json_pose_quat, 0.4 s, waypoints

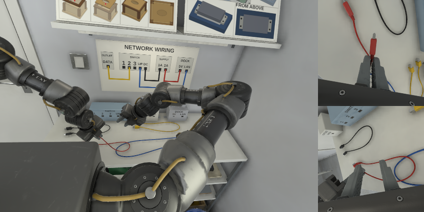R 517 -174 152, 34 56 -76, 0 -81 -59, 33. L 492 -59 80, 38 -14 -91, 71 -59 39, 5. Base. Camera -46 -238 654, 81 -15 -57, -11 -99 11
{"right": {"position": [0.517, -0.174, 0.152], "rotation": [0.307, -0.936, 0.054, -0.163], "gripper": 0.033}, "left": {"position": [0.492, -0.059, 0.080], "rotation": [0.151, 0.879, 0.430, 0.142], "gripper": 0.005}, "base": [0.000, 0.000, 0.000]}

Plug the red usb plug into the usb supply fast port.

{"right": {"position": [0.524, -0.168, 0.150], "rotation": [0.313, -0.930, 0.060, -0.185], "gripper": 0.031}, "left": {"position": [0.497, -0.105, 0.105], "rotation": [0.339, 0.917, 0.176, 0.113], "gripper": 0.000}}
